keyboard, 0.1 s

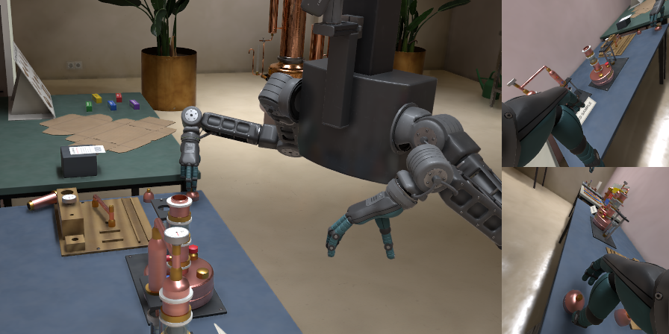R -156 802 1979, 0 100 0, 0 0 -100, 60, tips 15 9 124, 24 85 125, 6 84 125, -10 40 66. L 254 594 1149, 0 100 0, 99 0 -16, 96, tips 15 12 123, 21 -106 124, 4 -106 125, -13 -107 122. Base. Camera 851, 2 35 94, 100 -5 0

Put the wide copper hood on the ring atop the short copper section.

R> f10 thumb 0 1 0
